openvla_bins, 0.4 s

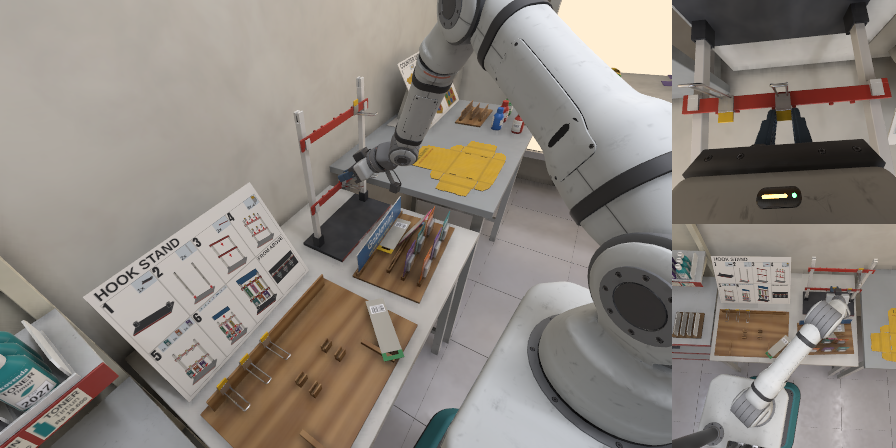R 28 -145 947, -63 18 76, -56 57 -60, 21. Base. Camera 1415, -8 -76 -64

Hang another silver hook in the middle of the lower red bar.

129 131 130 129 129 127 88 128 128 128
